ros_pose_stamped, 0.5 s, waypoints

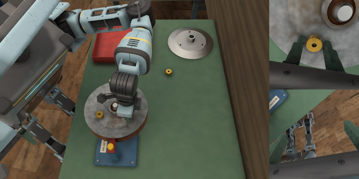R 355 -247 355, 0 0 -100, 0 -100 0, 110. L 480 79 150, 1 1 -100, -31 95 0, 37. Base. Camera 712 -211 882, -31 45 -84, 87 49 -6
right_pose: {position: {x: 0.3547, y: -0.2473, z: 0.3546}, orientation: {x: -1.000, y: 0.000, z: 0.000, w: 0.000}}
right_gripper: {position: 0.1100}
left_pose: {position: {x: 0.4804, y: 0.0791, z: 0.1501}, orientation: {x: -0.157, y: 0.988, z: 0.002, w: 0.003}}
left_gripper: {position: 0.0371}
base: {forward: 0.0000, left: 0.0000, turn_left: 0.000}

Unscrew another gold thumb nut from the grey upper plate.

right_pose: {position: {x: 0.3544, y: -0.2473, z: 0.3552}, orientation: {x: -1.000, y: 0.000, z: 0.000, w: 0.000}}
left_pose: {position: {x: 0.4804, y: 0.0791, z: 0.1501}, orientation: {x: 0.387, y: 0.922, z: 0.004, w: 0.000}}
base: {forward: -0.0002, left: -0.0003, turn_left: 0.000}
